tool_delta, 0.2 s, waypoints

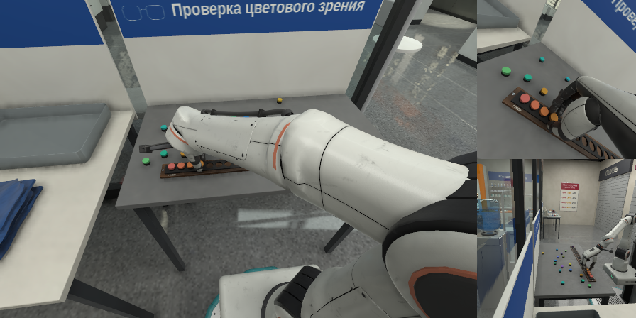R -133 526 472, 0 100 4, -13 -4 99, 19, tips 21 45 177, 34 84 178, 9 87 178, -14 61 79, -31 60 72. Base. Camera 564, 0 73 68, 100 0 0

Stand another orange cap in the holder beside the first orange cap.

R501500501500500498511t500494500i500508500m500507500r500499502l500499502 B500500500
